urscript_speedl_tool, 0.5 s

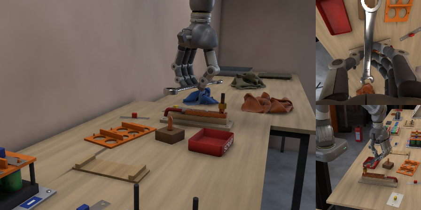R 116 136 878, -4 100 5, -75 -6 66, 19, tips 0 -24 175, 30 19 178, 0 19 178, -30 19 178. Camera 286, 0 23 97, 100 -1 0

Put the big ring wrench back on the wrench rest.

speedl(in_tool([0.259, -0.031, -0.001, 0.01, -0.06, 0.88]), a=5)
rq_move(248)
set_thumb([0.000, 0.000, 0.000])
set_index([0.000, 0.000, 0.000])
set_middle([0.000, 0.000, 0.000])
set_ring([0.000, 0.000, 0.000])
